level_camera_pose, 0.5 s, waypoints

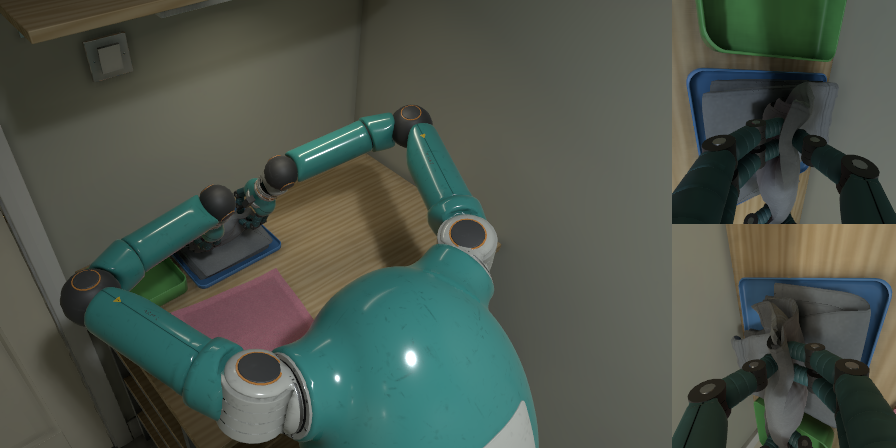R -187 917 1027, -43 83 34, 57 55 -61, 4, tips 0 -12 144, 12 8 147, -12 10 145. L -278 915 948, -32 83 46, -57 -55 61, 3, tips 0 14 146, 12 -6 146, -12 -7 147. Base. Camera 1820, 3 67 74, 100 -4 0
R453729507457583534557555439004t500500500i500500500m500500500 L430729487468583546443445561003t500500500i500500500m500500500 B500500500

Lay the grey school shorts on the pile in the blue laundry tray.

R456733504455581537556558441000t500522489i500481491m500485494 L433733484466581548444442559000t500474486i500519490m500520490
